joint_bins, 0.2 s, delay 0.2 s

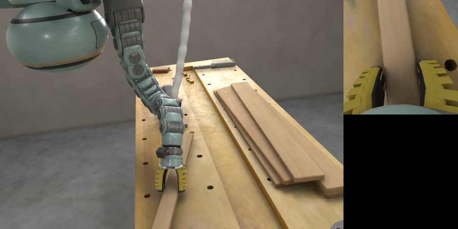R joints 62 -1 -10 26 -37 -23 -148, 369 -324 28, -7 -56 -83, -99 13 0, 45. Torso joints 776. Camera 481 -1178 644, -9 91 -40, 99 5 -11

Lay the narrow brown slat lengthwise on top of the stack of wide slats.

108 129 127 134 120 119 128 105 128
